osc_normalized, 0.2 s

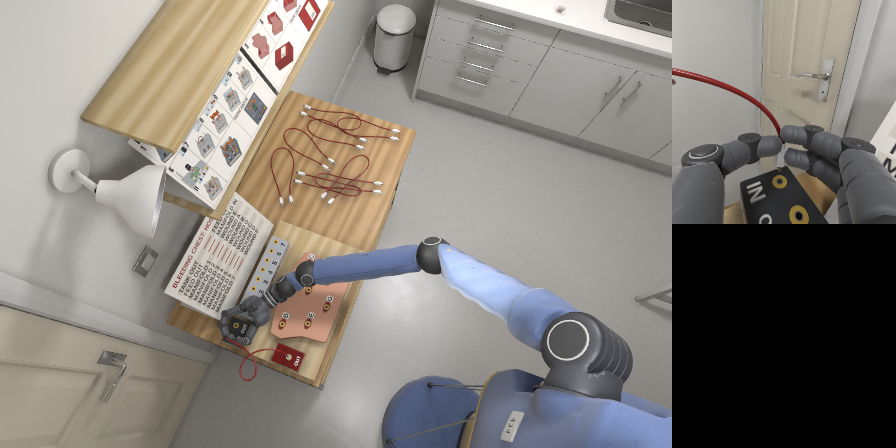R 946 -21 934, 50 86 -10, 87 -50 3, 0, tips 0 -14 160, 15 5 160, -15 11 161. Base. Camera 514 32 2438, 14 -35 -93, -93 -36 0

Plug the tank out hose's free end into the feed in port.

[0.000, 0.000, 0.000, 0.000, 0.000, 0.000, 1.00, 0.000, 0.000, 0.000, 0.000, 0.000, 0.000, 0.000, 0.000, 0.000, 0.000, 0.000, 0.000]
